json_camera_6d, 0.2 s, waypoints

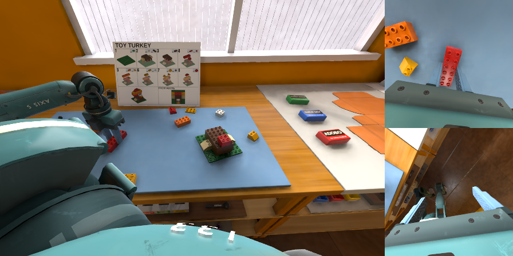R 454 96 58, 0 75 66, 79 40 -46, 110. L -287 39 534, -1 75 66, 96 18 -20, 30. Base. Head 38 41. Camera 411, 0 -75 -66
{"right": {"position": [0.454, 0.096, 0.058], "rotation": [0.613, -0.521, 0.594, 0.790, 0.405, -0.461], "gripper": 0.110}, "left": {"position": [-0.287, 0.039, 0.534], "rotation": [0.265, -0.633, 0.727, 0.964, 0.179, -0.196], "gripper": 0.030}, "base": [0.000, 0.000, 0.000], "head": [0.660, 0.719]}

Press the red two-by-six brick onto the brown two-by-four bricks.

{"right": {"position": [0.454, 0.096, 0.058], "rotation": [0.613, -0.521, 0.594, 0.790, 0.404, -0.461], "gripper": 0.110}, "left": {"position": [-0.285, 0.023, 0.520], "rotation": [0.265, -0.634, 0.727, 0.964, 0.179, -0.195], "gripper": 0.000}, "base": [0.000, 0.000, 0.000], "head": [0.659, 0.719]}
